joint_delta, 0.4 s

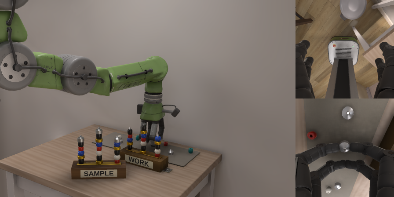R joints 54 3 63 28 142 114 -63, 367 -588 845, 0 0 -100, -88 48 0, 13, tips 18 -15 131, 18 15 131, -18 6 131, -18 -5 131. L joints -29 -13 89 36 119 148 -122, 460 -11 987, 0 0 -100, 0 -100 0, 126, tips 18 74 147, 18 -74 147, -18 -74 147, -18 74 147. Torso joints 735. Base. Camera -658 -377 1253, 96 -18 -23, -18 -98 3

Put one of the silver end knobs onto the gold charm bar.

R497324761512409656201487t500506497i500490496m500490495r500509494 B500500500
